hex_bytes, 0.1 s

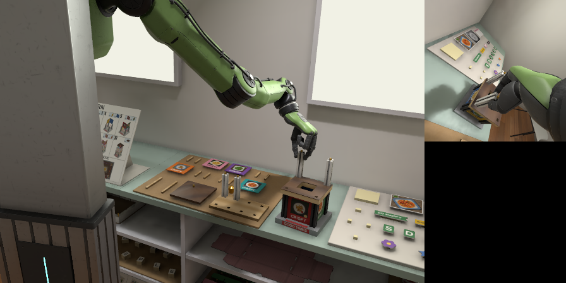R 295 481 1166, -12 98 -18, 83 0 -55, 5, tips 16 33 125, 15 62 125, 6 44 67, -10 41 60. Base. Camera 685, 0 35 94, 100 -1 0

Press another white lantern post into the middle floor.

800800800800800800FFF800800800800800800800800800800800800800800800
